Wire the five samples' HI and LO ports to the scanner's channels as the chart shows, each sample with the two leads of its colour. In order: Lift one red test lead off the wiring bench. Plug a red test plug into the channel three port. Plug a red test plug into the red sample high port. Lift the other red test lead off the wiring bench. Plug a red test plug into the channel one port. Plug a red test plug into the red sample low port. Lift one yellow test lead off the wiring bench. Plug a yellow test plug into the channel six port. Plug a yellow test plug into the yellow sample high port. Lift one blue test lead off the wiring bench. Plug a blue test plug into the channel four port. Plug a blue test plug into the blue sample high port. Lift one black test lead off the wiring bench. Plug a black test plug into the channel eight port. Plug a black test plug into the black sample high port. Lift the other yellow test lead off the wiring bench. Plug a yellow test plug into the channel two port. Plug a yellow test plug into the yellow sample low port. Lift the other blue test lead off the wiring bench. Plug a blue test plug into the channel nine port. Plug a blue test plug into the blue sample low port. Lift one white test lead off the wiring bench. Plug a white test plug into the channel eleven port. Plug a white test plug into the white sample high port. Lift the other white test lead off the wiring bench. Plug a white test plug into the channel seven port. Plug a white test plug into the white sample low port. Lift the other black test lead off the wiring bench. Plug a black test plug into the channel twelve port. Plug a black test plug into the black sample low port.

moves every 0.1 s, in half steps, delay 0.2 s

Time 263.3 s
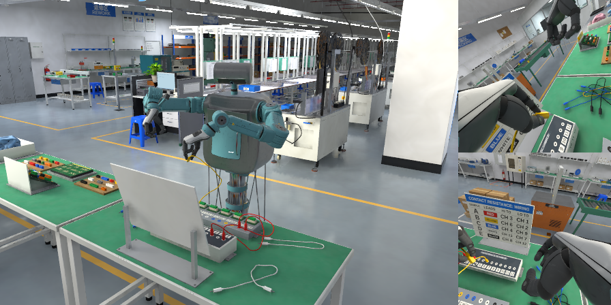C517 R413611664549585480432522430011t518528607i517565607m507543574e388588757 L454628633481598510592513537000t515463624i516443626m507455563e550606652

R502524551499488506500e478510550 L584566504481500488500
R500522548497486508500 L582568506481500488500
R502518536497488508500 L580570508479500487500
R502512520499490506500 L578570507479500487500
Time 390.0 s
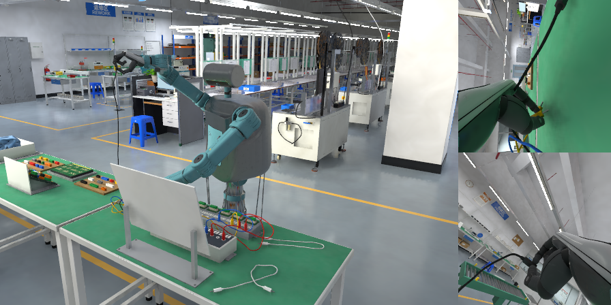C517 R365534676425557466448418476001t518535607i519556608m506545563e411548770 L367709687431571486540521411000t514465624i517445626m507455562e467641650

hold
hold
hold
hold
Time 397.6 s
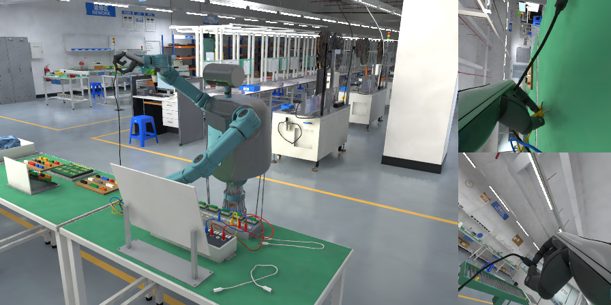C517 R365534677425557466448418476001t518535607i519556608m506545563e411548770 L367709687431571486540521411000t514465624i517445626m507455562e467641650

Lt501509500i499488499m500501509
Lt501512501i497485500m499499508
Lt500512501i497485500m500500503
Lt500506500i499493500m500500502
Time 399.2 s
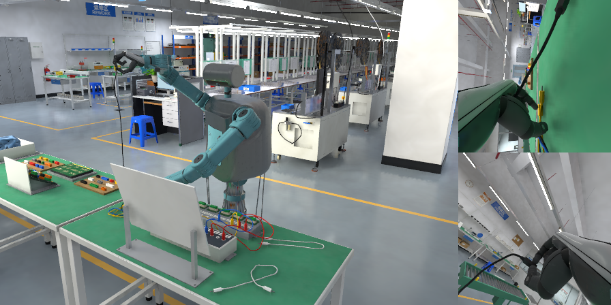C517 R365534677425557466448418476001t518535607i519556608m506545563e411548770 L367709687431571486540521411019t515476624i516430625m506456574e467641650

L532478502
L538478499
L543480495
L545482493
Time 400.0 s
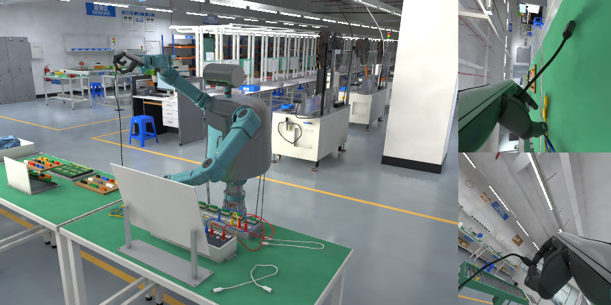C517 R365534677425557466448418476001t518535607i519556608m506545563e411548770 L381702686431571486540521411019t515476624i516430625m506456574e477642636

L500500500
hold
hold
hold
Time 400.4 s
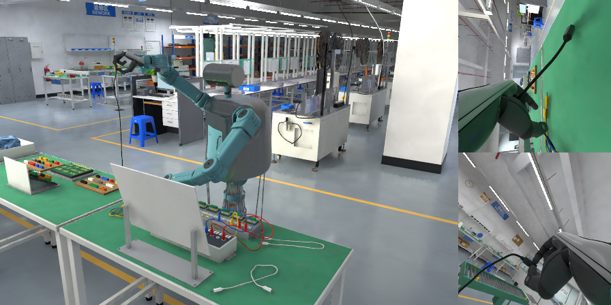C517 R365534677425557466448418476001t518535607i519556608m506545563e411548770 L382701686431571486540521411019t515476624i516430625m506456574e479642635

hold
hold
Lm499503502
Lm499498507
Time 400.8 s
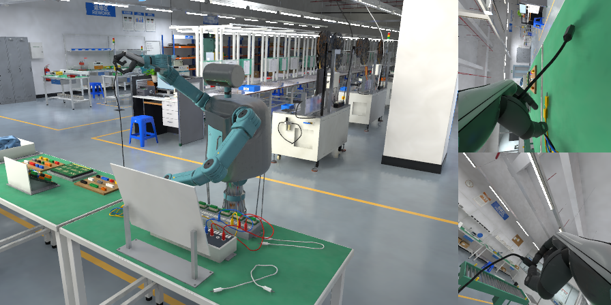C517 R365534677425557466448418476001t518535607i519556608m506545563e411548770 L382701686431571486540521411019t515476624i516430625m506456574e479642635

Lm499498507
Lm499497508
Li499500500m500496508
Lm500496508
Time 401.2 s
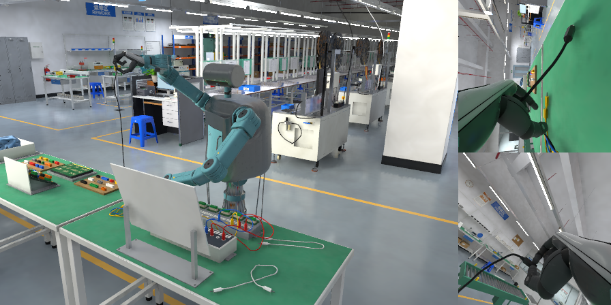C517 R365534677425557466448418476001t518535607i519556608m506545563e411548770 L382701686431571486540521411019t515476624i516430625m505456581e479642635

Lm500495507
Lm499495507
Lm500494507
Lm499494507
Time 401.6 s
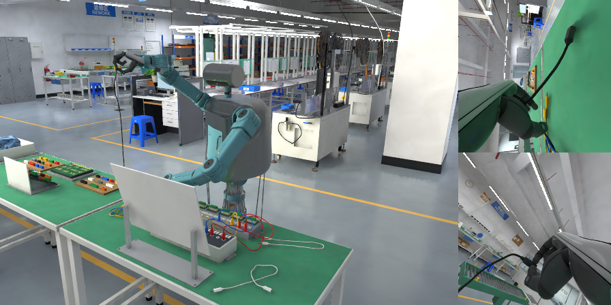C517 R365534677425557466448418476001t518535607i519556608m506545563e411548770 L382701686431571486540521411021t515476624i515430625m505451590e479642635

Lm499493507
Lm500493506
Lm500492506
Lm500492506
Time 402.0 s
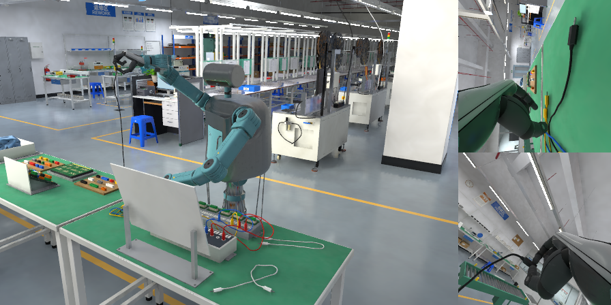C517 R365534677425557466448418476001t518535607i519556608m506545563e411548770 L382701686431571486540521411025t515476624i515430625m504443600e479642635

Lm500491505
Lm500491505
Lm500490505
Lm500492504
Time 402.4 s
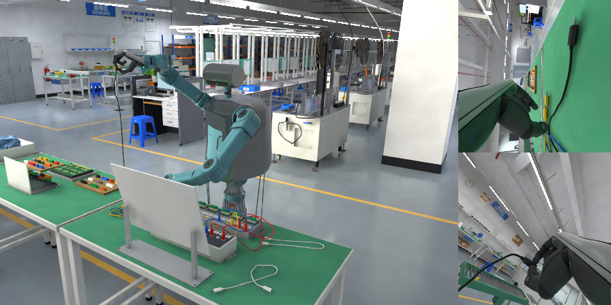C517 R365534677425557466448418476001t518535607i519556608m506545563e411548770 L382701686431571486540521411030t515476624i515429625m504435606e479642635

Lm500493504
Lm500495503
Lm500496503
Lm500497503
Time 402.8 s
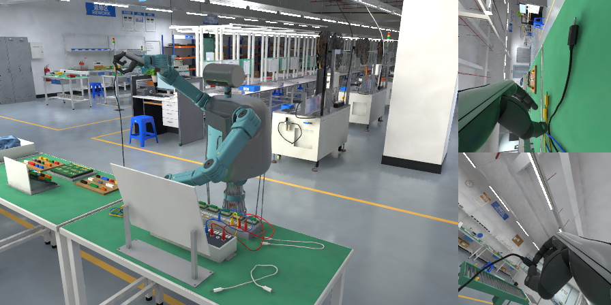C517 R365534677425557466448418476001t518535607i519556608m506545563e411548770 L382701686431571486540521411035t515476624i515430625m504423612e479642635

Lm500497503
Lm500502501
L502480502500498498500t500499500i500501500m502534472
L501450506500494498500t500492498i501508498m502537458
L493434507498486496500t500498500i500502500
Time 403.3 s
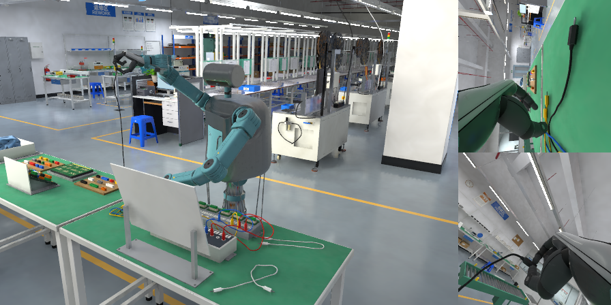C517 R365534677425557466448418476001t518535607i519556608m506545563e411548770 L382701686431571486540521411037t515476624i515430625m504420616e479642635

L483438508499474492500t501493499i501507499
L473444505499464490500t501486496i502513496e470488514
L469448504499462490500t500499500i500501500e465492526
L471452503499462492500t499506502i498493502e464492530
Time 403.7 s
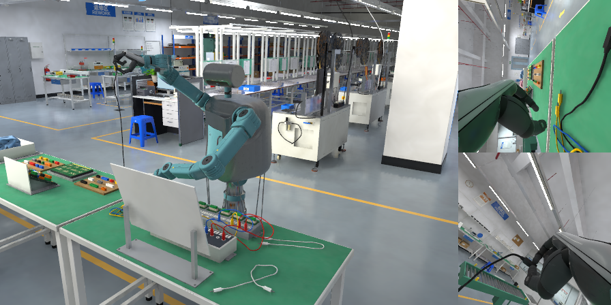C517 R365534677425557466448418476001t518535607i519556608m506545563e411548770 L381690687435573479550519415012t515472624i516435625m506456575e477637633

L476454499499462492500i498490503
L482458498501460490500
L488460497501462490500t500502500i500498500
R500520500 L495462495499462490500
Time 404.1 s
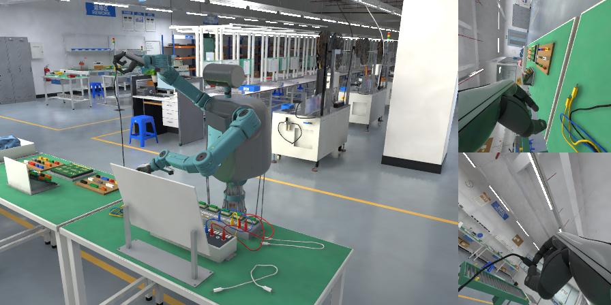C517 R365534677425557466448418476001t518535607i519556608m506545563e411548770 L375678686451577460575515435013t515472625i515434625m506457574e469636638

R500552500 L499464494499462490500
R498582500e478524513 L505468495499462490500
R498602500e474532513 L507470493499462490500
R500610500e473538507 L505474489497462490500
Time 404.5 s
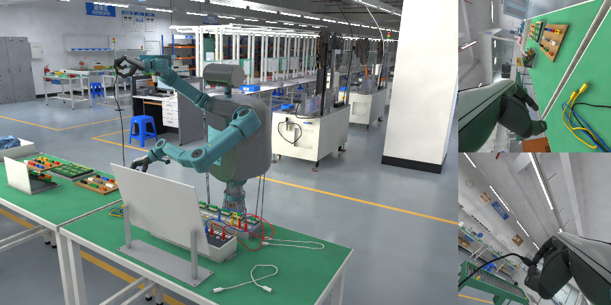C517 R365541677425557466448418476001t518535607i519556608m506545563e409550771 L375671685469581450591509459014t515474624i515433625m506457574e463634646

R502612500e473542503 L500480486499462490500
R500598500e478538499 L490486485499468492500
R500576500 L478490481498480496500
R500546500 L478494485498492498500
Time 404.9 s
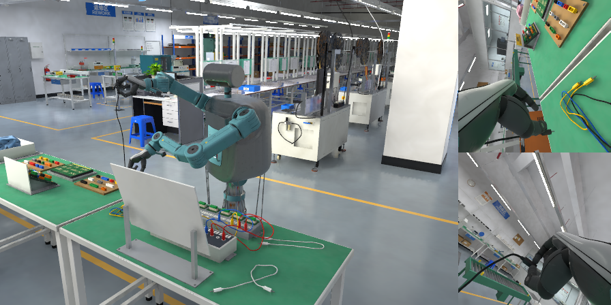C517 R365564677425557465449418476001t518535607i519556608m506545563e404558773 L376666682490582444599501485014t515474624i515433625m506457574e458631653

R500518498502500498500 L489498493500498500500
hold
hold
hold
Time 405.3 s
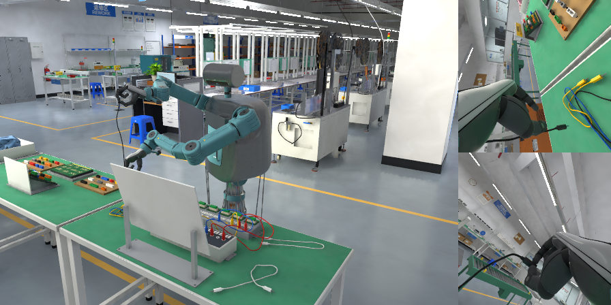C517 R365572677426557466448418476001t518535607i519556608m506545563e401562772 L373665679495582443600500491014t515474624i515433625m506457574e455628657

R500500500
hold
hold
hold
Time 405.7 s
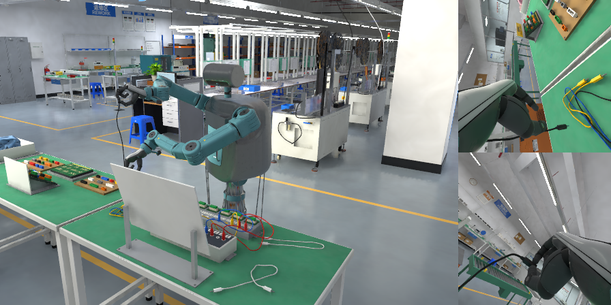C517 R365572677426557466448418476001t518535607i519556608m506545563e401562772 L373665679495582443600500491014t515474624i515433625m506457574e455628657

hold
hold
hold
hold
